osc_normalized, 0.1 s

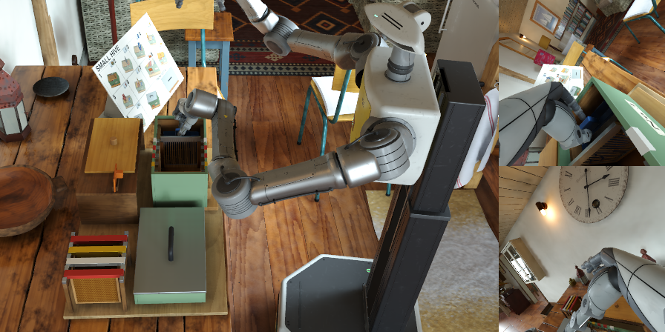R 604 -223 571, -15 92 -37, 96 23 18, 104, tips 9 -10 133, 25 112 135, 7 113 135, -11 113 131. L 661 -155 154, 38 0 -92, -16 99 -6, 11, tips 15 -29 134, 17 -67 135, 7 -47 72, -11 -44 66. Base. Camera 381 1365 1379, 2 -75 -67, -99 -9 6

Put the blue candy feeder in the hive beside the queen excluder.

[0.000, 0.000, 0.000, 0.000, 0.000, 0.000, -1.00, 0.000, 0.000, 0.000, 0.000, 0.000, 0.000, 0.000, 0.000, 0.000, 0.000, 0.000, 0.000, -0.005, 0.000, 0.056, 0.000, 0.000, 0.000, 0.78, 0.000, 0.000, 0.000, 0.000, 0.000, 0.000, 0.005, 0.009, 0.001, 0.000, 0.000, 0.010, 0.000, 0.000, 0.000]
